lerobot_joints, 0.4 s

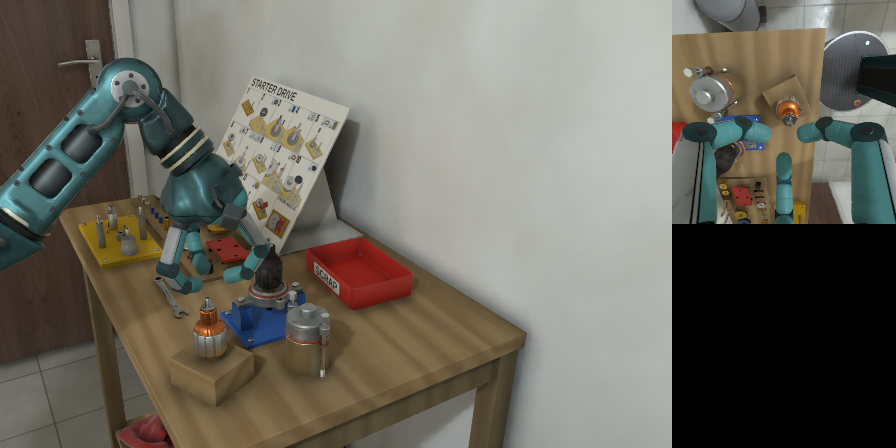R joints 1 9 124 -22 -97 -155, 443 -47 139, 1 0 -100, -81 58 -1, 33, tips 0 -25 136, 21 12 136, -21 12 136. Torso joints 715. Base. Camera 187 -659 494, 54 75 -39, 81 -58 2
{"j1.pos": 0.9, "j2.pos": 9.0, "j3.pos": 123.5, "j4.pos": -21.7, "j5.pos": -97.1, "j6.pos": -155.0, "grip.pos": 22, "thumb_x.pos": 0.0, "thumb_y.pos": -25.2, "thumb_z.pos": 135.8, "index_x.pos": 21.4, "index_y.pos": 12.3, "index_z.pos": 136.1, "middle_x.pos": -21.1, "middle_y.pos": 12.2, "middle_z.pos": 136.1, "t1.pos": 715.5, "forward.pos": 0.0, "left.pos": 0.0, "turn_left.pos": 0.0}

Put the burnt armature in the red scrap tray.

{"j1.pos": -5.3, "j2.pos": 21.2, "j3.pos": 108.4, "j4.pos": -20.7, "j5.pos": -94.5, "j6.pos": -154.4, "grip.pos": 23, "thumb_x.pos": 0.0, "thumb_y.pos": -25.8, "thumb_z.pos": 135.9, "index_x.pos": 21.0, "index_y.pos": 12.2, "index_z.pos": 136.0, "middle_x.pos": -20.8, "middle_y.pos": 12.1, "middle_z.pos": 136.0, "t1.pos": 715.5, "forward.pos": 0.0, "left.pos": 0.0, "turn_left.pos": 0.0}
